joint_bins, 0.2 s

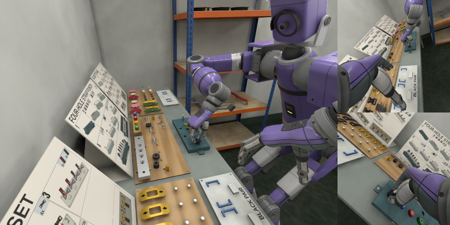R joints 117 33 -102 127 -140 79 -89, 456 -20 35, 0 0 -100, 98 19 0, 7, tips 15 31 124, 16 61 125, 7 45 63, -10 43 56. L joints 14 86 34 117 111 -73 -28, 411 315 186, 0 -1 -100, -59 81 -1, 96, tips 15 12 123, 21 -106 124, 4 -106 125, -13 -107 122. Torso joints 354. Base. Camera 696 554 478, -18 -88 -45, -98 21 -3

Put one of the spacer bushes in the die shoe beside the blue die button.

127 128 127 128 127 128 128 0 128 128 128 128 128 128 128 128 128 128 128 128 128 128 128 128 128 128 128 255 128 128 128 128 128 128 128 128 128 128 128 128 128 128 128 128
